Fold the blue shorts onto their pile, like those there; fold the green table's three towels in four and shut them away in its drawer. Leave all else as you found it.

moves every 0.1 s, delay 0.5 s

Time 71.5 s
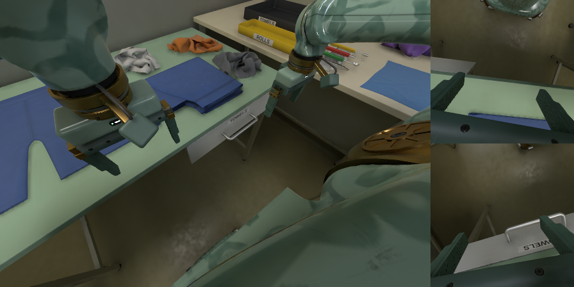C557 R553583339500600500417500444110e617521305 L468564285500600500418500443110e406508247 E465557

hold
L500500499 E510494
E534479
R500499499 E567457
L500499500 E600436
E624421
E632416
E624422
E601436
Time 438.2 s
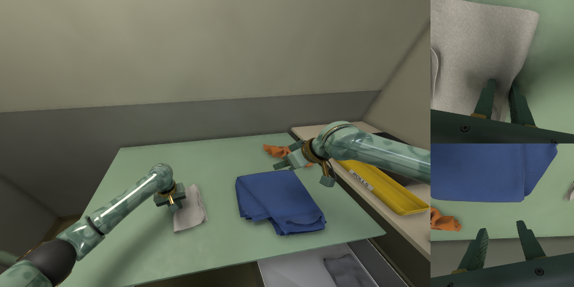C539 R561599344475585547412500452043e630555271 L460653332510599502405510472021e412598272 E492538

hold
L500504499500501501496
hold
L500504499500500500497
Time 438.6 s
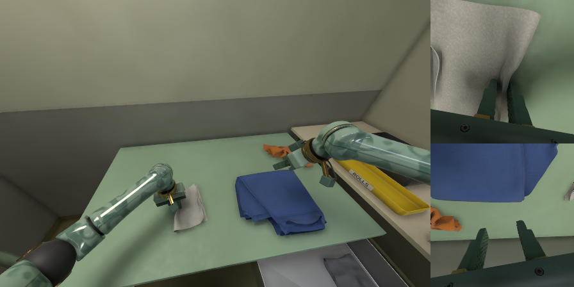C539 R561599344475585547412500452043e630555271 L460653332510599502405511472016e412598272 E492538

hold
L499504499499500500497
hold
hold
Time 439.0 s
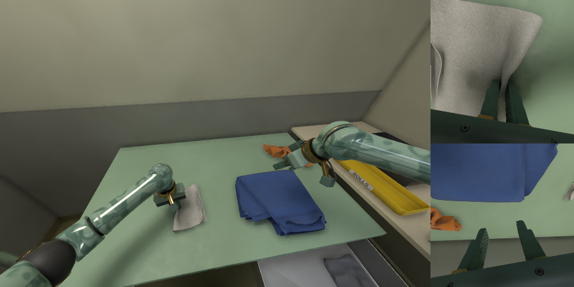C539 R561599344475585547412500452043e630555271 L461653332510599503404511472011e412598272 E492538

L499505499500500501500
hold
hold
L499500500499501501500
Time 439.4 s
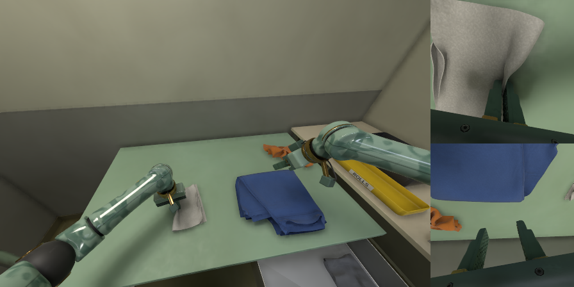C539 R561599344475585547412500452043e630555271 L461653332511599503405511472004e412598272 E492538

L500496500499501502500
L501492501499501502500
L502488501500501502497
L503485501
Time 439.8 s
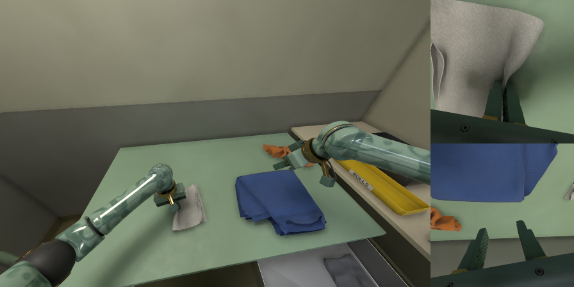C539 R561599344475585547412500452043e630555271 L461653332511599503405511472004e412598272 E492538

L503485501499501501500
L503484501499501501505
L504483501499502502500
L505482501500504502500
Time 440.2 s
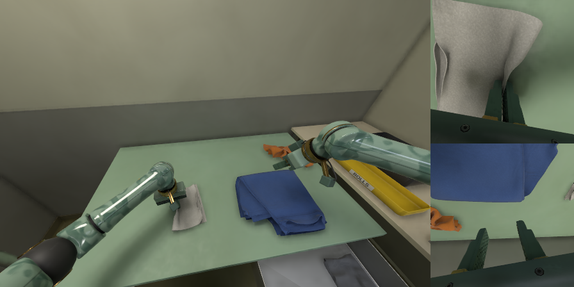C539 R561599344475585547412500452043e630555271 L461650332508600502404508474003e412597273 E492538

L506481501500505502505
L507479501499506502500
L509478502499507502500
L510476502499507502500
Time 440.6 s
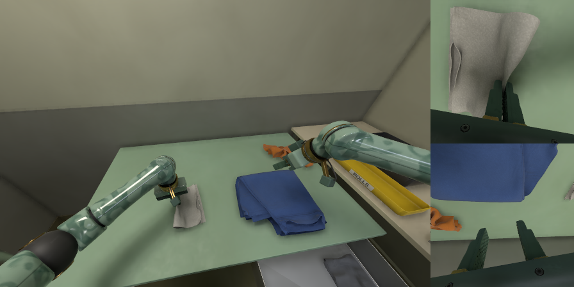C539 R561599344475585547412500452043e630555271 L462644332507600501403507475004e413595275 E492538

L509475501500506503500e507487512
L506474501500506503500
L504473500499507502500
L502473500499509501500
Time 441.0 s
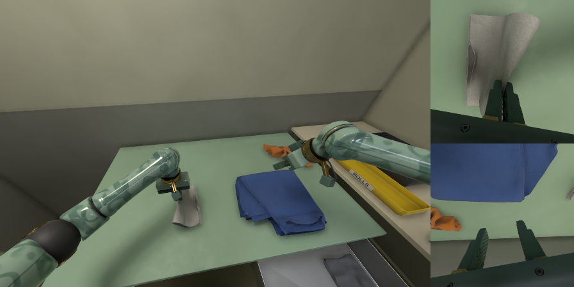C539 R561599344475585547412500452043e630555271 L465635333504600500402504483004e414591279 E492538

L501471500500511500500
L500470498500511500500
L500469497500511500500e497481508
L500468497499512500500e497480508
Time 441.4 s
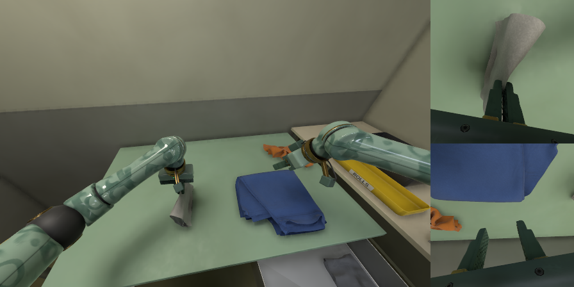C539 R561599344475585547412500452043e630555271 L468625334500600500400500492004e416585285 E492538

L501466498499512500500
L500466497500512500500e493468508
L500467496500511500500
L500479497
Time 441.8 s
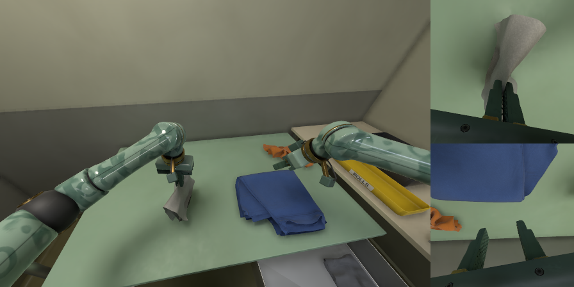C539 R561599344475585547412500452043e630555271 L469613333499600500400499508004e415576289 E492538

L500493499499502500500
hold
hold
hold
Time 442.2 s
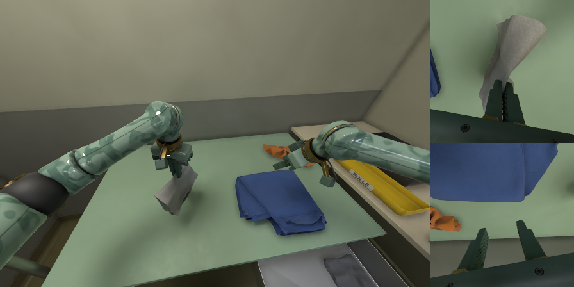C539 R561599344475585547412500452043e630555271 L469598332499600500403499525003e412566292 E492538

hold
hold
hold
hold
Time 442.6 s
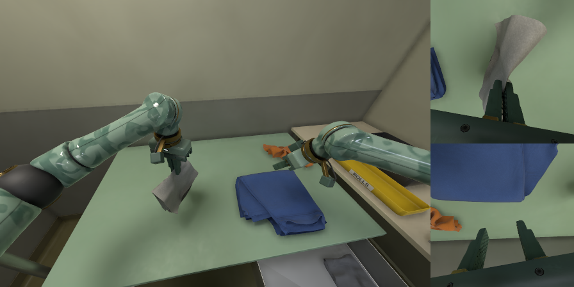C539 R561599344475585547412500452043e630555271 L469595332499600499404499529003e412561293 E492538

hold
hold
hold
hold
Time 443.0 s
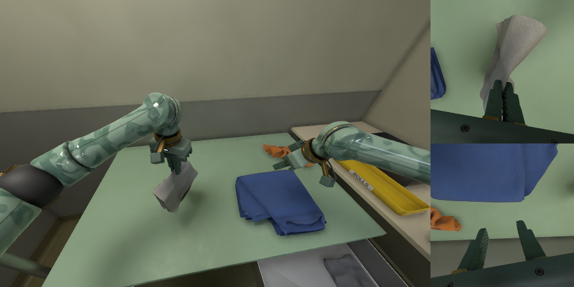C539 R561599344475585547412500452043e630555271 L469595332499600499404499529003e412561293 E492538

Re498511500
Re497520499
R500500500500501500500e497522498
Re495523499
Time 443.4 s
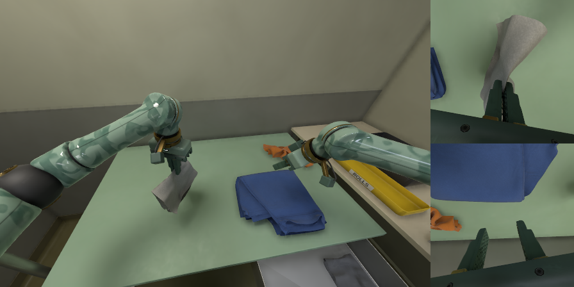C539 R561599344475585547412500452043e630555271 L469595332499600499404499529003e412561293 E492538

Re494526498
Re491530498
Re487533499
Re484536499
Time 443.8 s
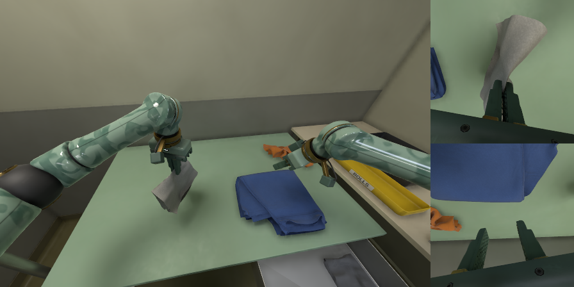C539 R561598344475585547412500453043e629561271 L469595332499600499404500529003e412561293 E492538

Re480539500
Re475539501
R500499500e471539501
Re468536502
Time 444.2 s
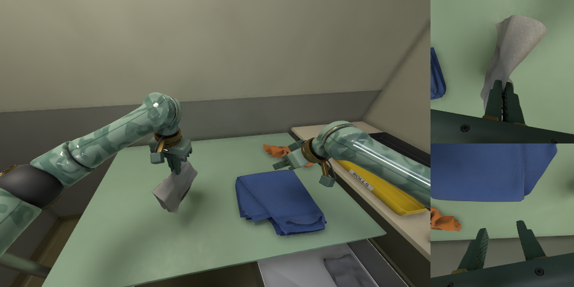C539 R561599344475585547412500453043e625573270 L469595332499600499404499529003e412561293 E492538

Re478523502
R499500500
hold
hold
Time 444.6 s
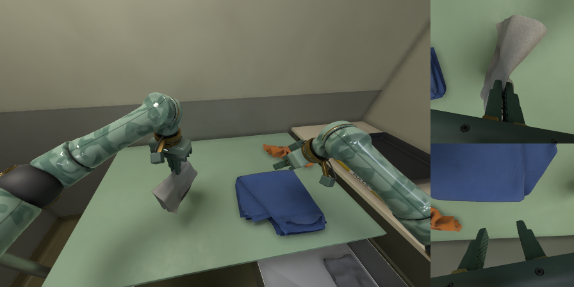C539 R561599344474585547412500453043e615590270 L469595332499600499404499529003e412561293 E492538

hold
B500500497
B500500490
B500500481
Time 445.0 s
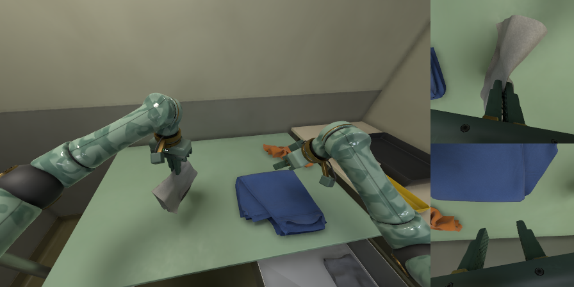C539 R561599344475585547412500453043e609595271 L469595332499600499404499529003e412561293 E492538

B499501471
B499501462
B499501454
B499501446
B498501439
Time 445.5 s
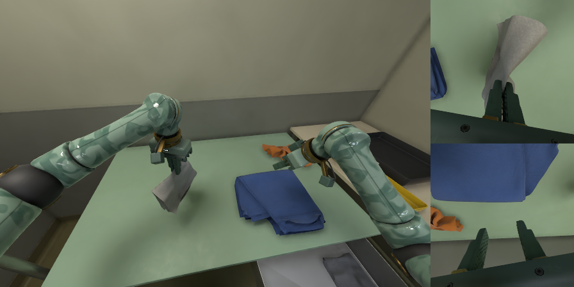C539 R561599344475585547412500453043e609595271 L469595332499600499404500529003e412561293 E492538

B498501433
B498501429
B498501423
B498501419
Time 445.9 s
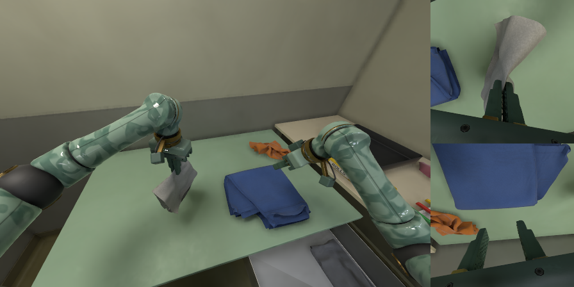C539 R561599344475585547412500453043e609595271 L469595332499600499404500529003e412561293 E492538

B498502419
L500499499 B498502417
R500499499 B498502418
B498501417
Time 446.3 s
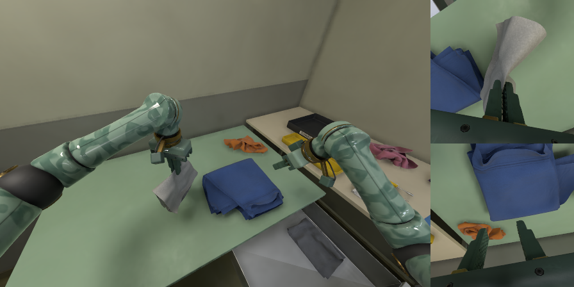C539 R561599344475585547412500453043e609595271 L469595332499600499404499529003e412561293 E492538

B498501419
B498501424
B499501429
B499501432
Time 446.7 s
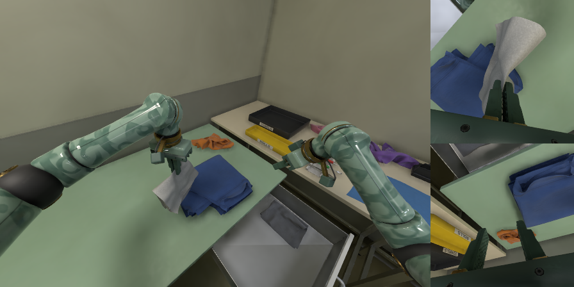C539 R561599344475585547412500453043e611595267 L469595332499600499404499529003e414561296 E492538

B498502439
B498501446
B499501454
B499501461
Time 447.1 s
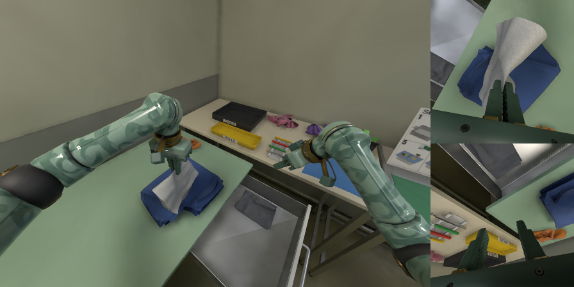C539 R561599344475585547412500453043e609595271 L469595332499600499404499529003e412561293 E492538

B499500471
B500500480
B500500489
hold
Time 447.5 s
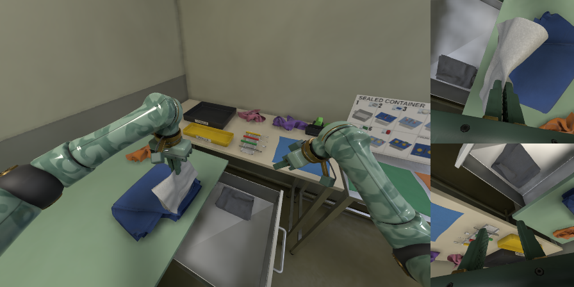C539 R561599344475585547412500453043e610595269 L469595332499600499404499529003e413561295 E492538

hold
hold
hold
hold
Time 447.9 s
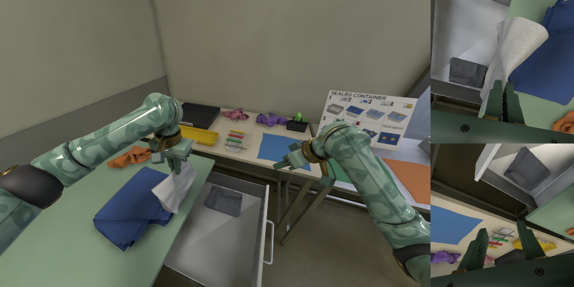C539 R561599344475585547412500453043e609595271 L469595332499600499404499529003e412561293 E492538

hold
hold
hold
hold
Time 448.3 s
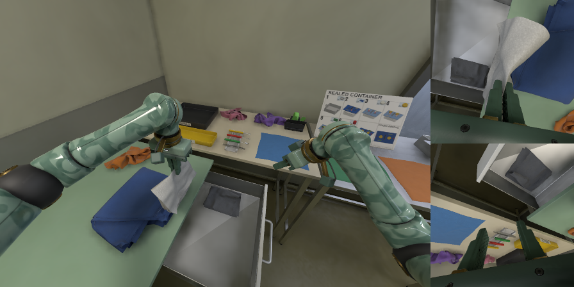C539 R561599344475585547412500453043e609595271 L469595332499600499404500529003e412561293 E492538

hold
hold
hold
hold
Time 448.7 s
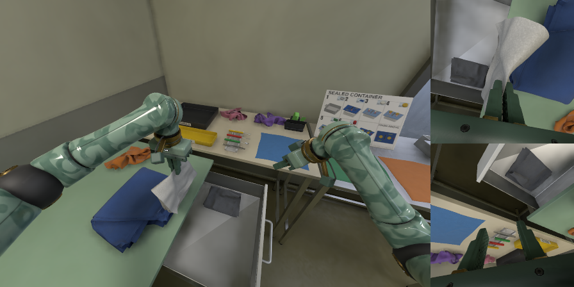C539 R561599344475585547412500453043e609595271 L469595332499600499404500529003e412561293 E492538

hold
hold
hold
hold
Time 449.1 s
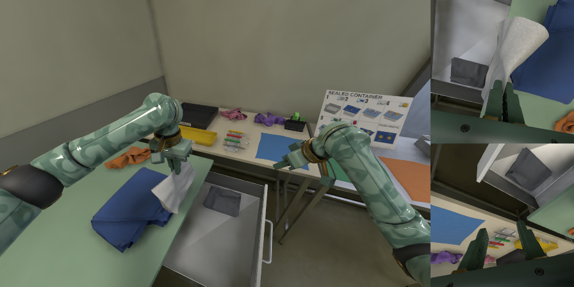C539 R561599344475585547412500453043e609595271 L469595332499600499404499529003e412561293 E492538

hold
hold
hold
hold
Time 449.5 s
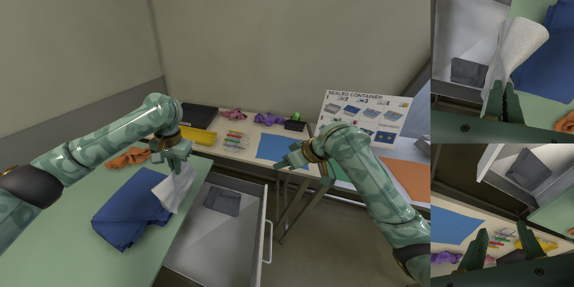C539 R561599344475585547412500453043e609595271 L469595332499600499404499529003e412561293 E492538

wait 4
L515504492500501500500
L530508485
L537510482500502500500
L536511483e523509505
L533513484500502499500e522513503
L532514484e522513502
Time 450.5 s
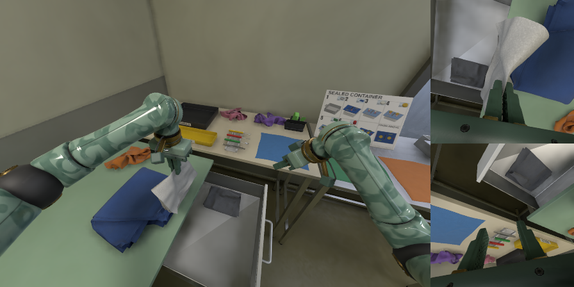C539 R561599344475585547412500453043e609595271 L470595332499600499404500529003e413561293 E492538

L530514484501502500500e521512501
L529515485
L526516486500501499500
L524516487500502499500
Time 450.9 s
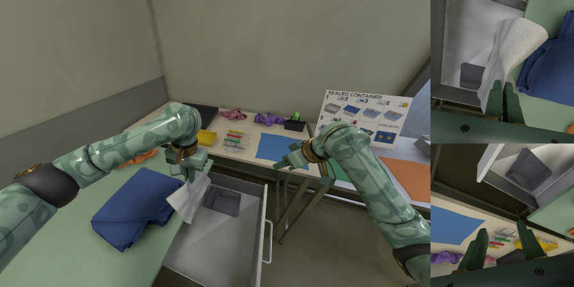C539 R561599344475585547412500453043e609595271 L483599325499600499405499531003e420563295 E492538

L522517487
L521517488
L519519488500501500500e517518493
L518521489
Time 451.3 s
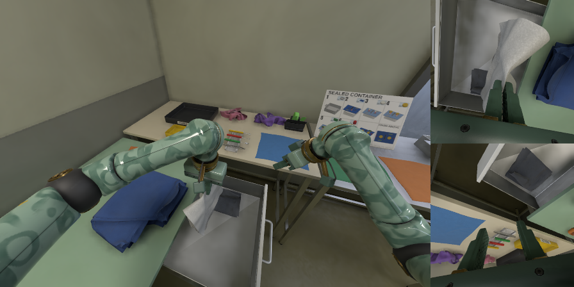C539 R561599344475585547412500453043e609595271 L496606318499600500406499533003e429568296 E492538

L518523489
L518525488
L516526488
L514526489
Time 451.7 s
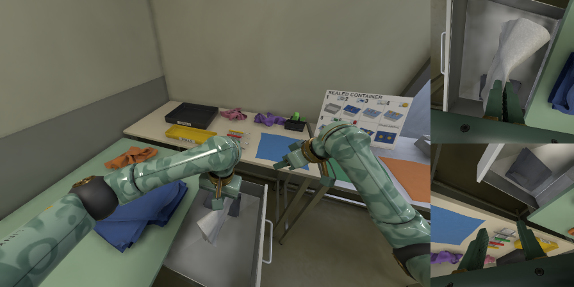C539 R561599344475585547412500453043e609595271 L506613313500600500406500534003e437573294 E492538

L513527491e512522485
L511527492
L508526494
L504524496
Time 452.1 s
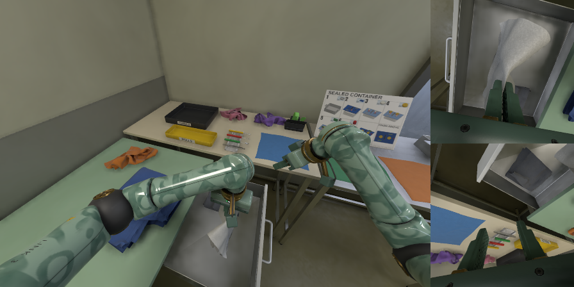C539 R561599344475585547412500453043e609595271 L514625308499600500406499535003e446583290 E492538

L501523498501501500500
L499522500501501502500
L497521501502500503500
L495521501502500503500
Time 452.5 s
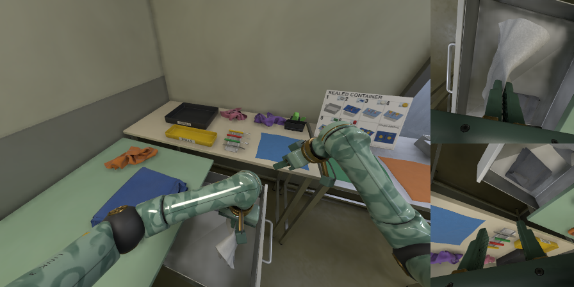C539 R561599344475585547412500453043e609595271 L519635304499600499406500535003e450589285 E492538

L493520502501500503500
L493519502501500503500
L493518502501500503500
L492517502502500504500
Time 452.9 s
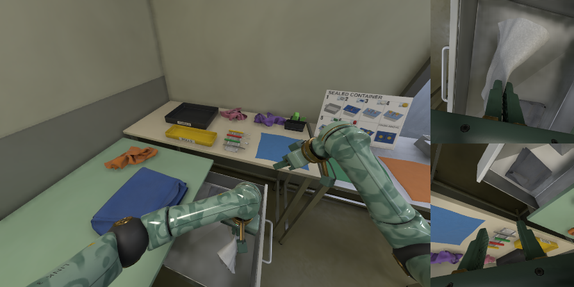C539 R561599344475585547412500453043e609595271 L520646304497600501407497535003e452595281 E492538

L491515503502500504500
L490514503501500503500
L489513504501500503500
L487513504502500504500
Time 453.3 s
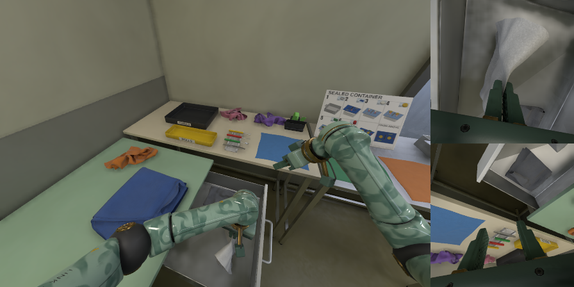C539 R561599344475585547412500453043e609595271 L518654304493600502407493535003e453596279 E492538

L487511504502500504500
L485511505501500504500
L485511505501500503500
L486510505502500503500
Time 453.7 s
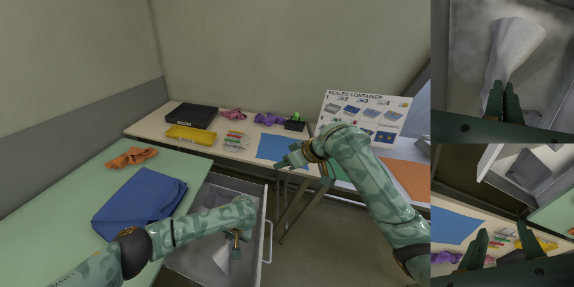C539 R561599344475585547412500453043e609595271 L513662306488599504407487535003e453598277 E492538

L485510505502500504500
L485511505501500504500
L485511505501500504500
L486511505502501504500
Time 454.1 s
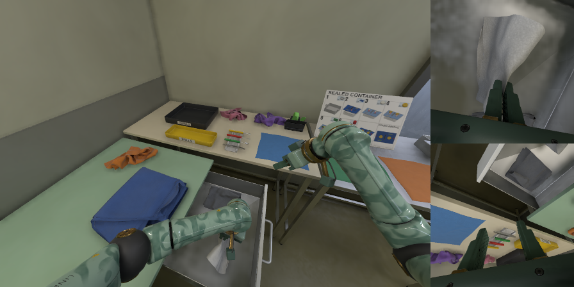C539 R561599344475585547412500453043e609595271 L508667308482598506408481534003e452599277 E492538

L486511505502501504500
L486511504502500504500
L486510504502500505500
L487509504502500505500
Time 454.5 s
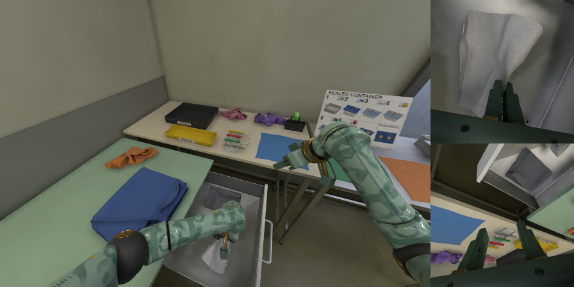C539 R561599344475585547412500453043e609595271 L502671310477597508409476534003e450600276 E492538

L487509505502500504500
L487508505501500504500
L487506505501500504500
L488505504502500504500
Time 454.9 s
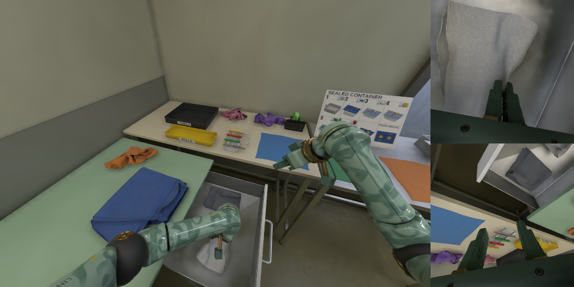C539 R561599344475585547412500453043e609595271 L496676313472595511411470533003e450600276 E492538

L488506503502500504500
L488505504501500503500
L489504504501500503500
L489504504501500503500
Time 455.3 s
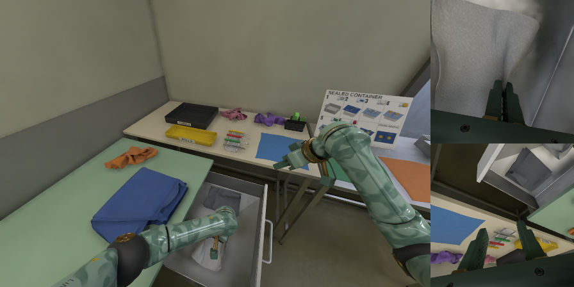C539 R561599344475585547412500453043e609595271 L490681315465593513413463533003e451601275 E492538

L490503503501500504500
L490502503502500504500
L494501502
hold
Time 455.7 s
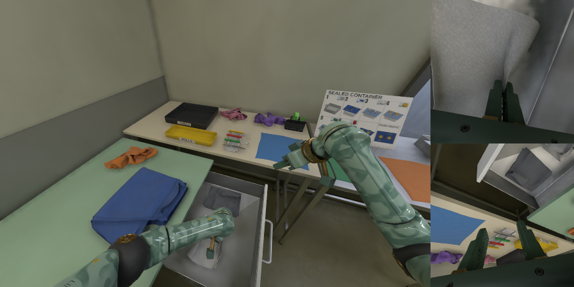C539 R561599344475585547412500453043e609595271 L485683317460591515415458532003e451601275 E492538

hold
hold
hold
hold
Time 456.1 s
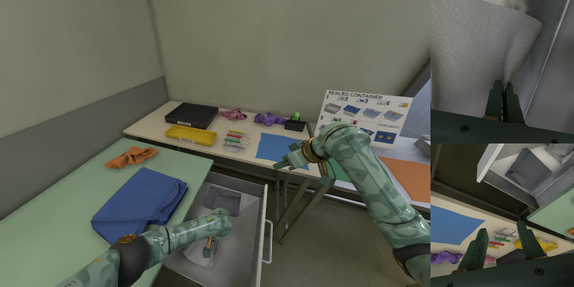C539 R561599344475585547412500453043e609595271 L481685318456588516417453531003e451601274 E492538

L500499500
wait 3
L500500500500500500510
L500499500500500500505
L500499500
hold
L499499500500500500508
hold
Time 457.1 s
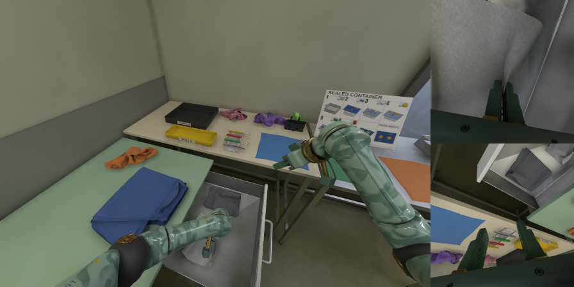C539 R561599344475585547412500453043e609595271 L480685318456588517417453531003e451601274 E492538

L499498500500500500509
L499498500
L498495500
L498490500
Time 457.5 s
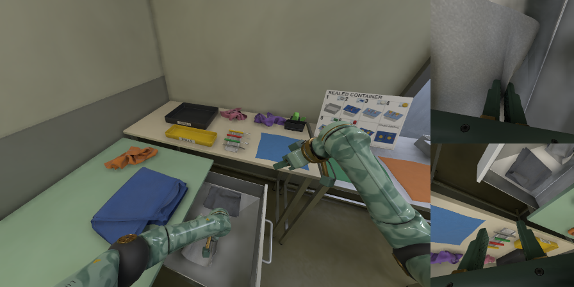C539 R561599344475585547412500453043e609595271 L480685319456588517417453531007e451601275 E492538

L497486500
L497483501e488495506
L500482499499500497505
L504483497498500492500
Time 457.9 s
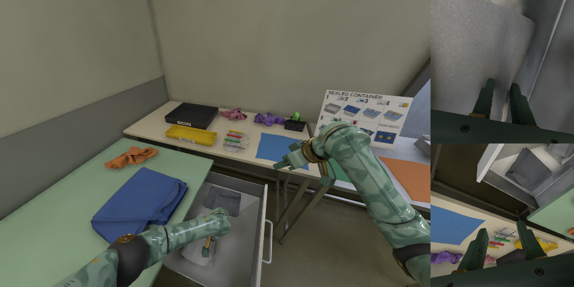C539 R561599344475585547412500453043e609595271 L480684319456588517417453531024e450601275 E492538

L510485492498500488505
L515486489499500487500
L521486485499500487506
L526486482498501488500
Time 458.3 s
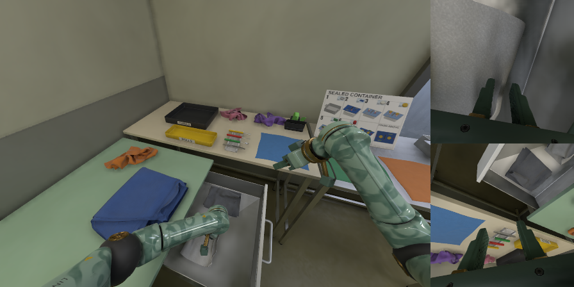C539 R561599344475585547412500453043e609595271 L479679319456588517417453531024e446600276 E492538

L522490484498501491500
L511495492499500495500
hold
hold
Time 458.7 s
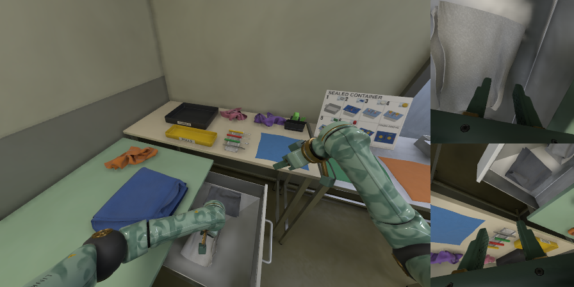C539 R561599344475585547412500453043e609595271 L484671316472595515411469532040e435600277 E492538

hold
L504480497501499497500
L508461494501497494500
L508452494501497493500
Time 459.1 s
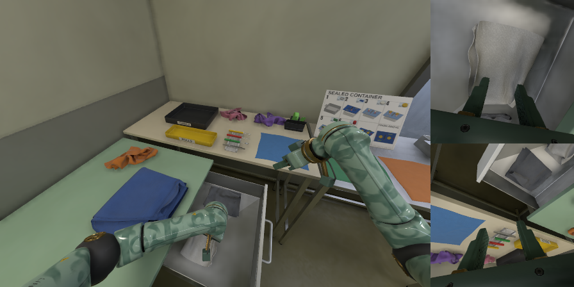C539 R561599344475585547412500453043e609595271 L491668311483598513408480533040e434601276 E492538

L505455496501497494500e488486511
L502455497501496494500
L500457498501496494500
L496457499502495495500
